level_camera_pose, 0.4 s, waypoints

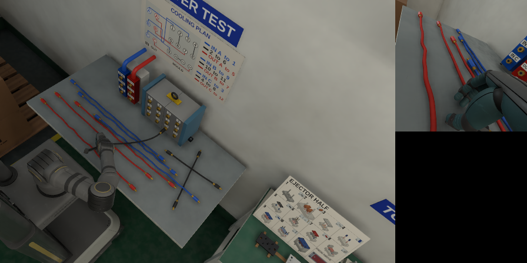R -254 1374 706, -25 97 5, -11 -8 99, 23, tips 12 22 104, 18 58 105, 3 57 106. Base. Camera 1392, 17 84 51, 98 -19 0
R436844427475597505489492599023t500500500i500500500m500500500 B500500500

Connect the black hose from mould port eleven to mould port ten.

R451844428475597505489492599024
